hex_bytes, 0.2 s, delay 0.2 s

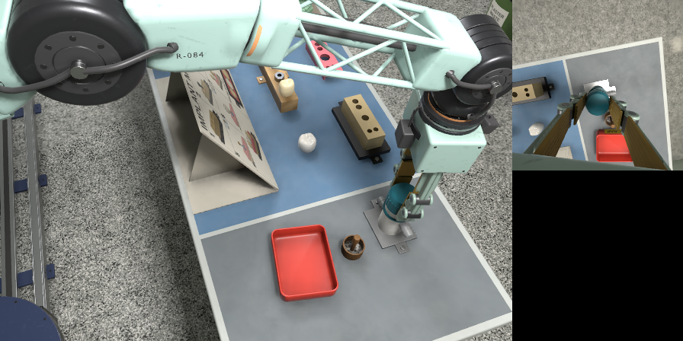R 286 740 447, 0 100 0, -1 0 -100, 58. Camera 858, 1 83 56, 100 -1 0

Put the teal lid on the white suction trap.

8068018237FA8068E4B9A
